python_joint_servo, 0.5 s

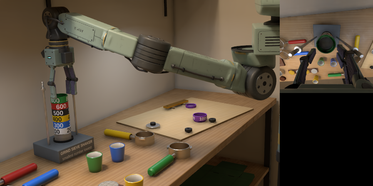R joints -40 108 82 60 78 106 2, 841 86 225, 1 1 -100, -44 -90 -1, 64. Torso joints 607. Base. Camera 279 1260 509, 24 -94 -23, -97 -23 -5
arm.servo_j([-0.693, 1.892, 1.425, 1.051, 1.366, 1.846, 0.043])
arm.gripper.move(0.064)
torso.move(0.607)
base.move(0.000, 0.000, 0.000)

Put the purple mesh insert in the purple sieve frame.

arm.servo_j([-0.835, 1.867, 1.349, 1.384, 1.319, 1.833, -0.163])
